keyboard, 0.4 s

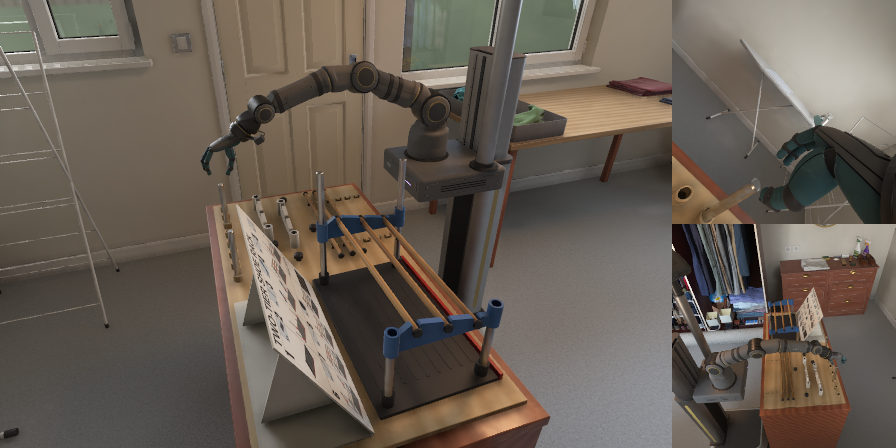R -348 501 1141, -20 98 -6, -93 -21 -29, 39, tips 13 14 104, 20 65 105, 5 66 106. Base. Camera 704, -1 51 86, 100 2 0

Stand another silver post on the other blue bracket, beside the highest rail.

> f61 s2 x8 thumb 0 4 -1 index 0 -2 0 middle 0 -2 0
